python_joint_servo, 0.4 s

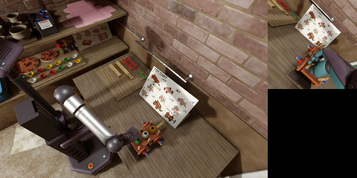R joints 59 17 -15 91 45 74 -97, 313 -374 972, 3 1 -100, 98 18 3, 5, tips 15 35 124, 24 55 125, 6 55 125, -10 43 56, -22 42 51. Torso joints 524. Base. Camera 169 -610 1865, 34 48 -81, 81 -58 -1
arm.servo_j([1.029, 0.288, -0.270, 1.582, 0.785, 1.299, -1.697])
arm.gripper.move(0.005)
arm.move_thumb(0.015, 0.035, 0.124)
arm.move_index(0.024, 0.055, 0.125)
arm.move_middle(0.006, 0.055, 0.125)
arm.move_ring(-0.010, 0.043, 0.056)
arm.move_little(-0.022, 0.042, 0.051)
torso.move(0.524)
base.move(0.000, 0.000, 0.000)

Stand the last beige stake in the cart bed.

arm.servo_j([1.031, 0.292, -0.270, 1.589, 0.788, 1.291, -1.705])
arm.gripper.move(0.000)
arm.move_thumb(0.017, 0.046, 0.121)
arm.move_index(0.022, 0.048, 0.123)
arm.move_middle(0.005, 0.051, 0.123)
arm.move_ring(-0.010, 0.042, 0.056)
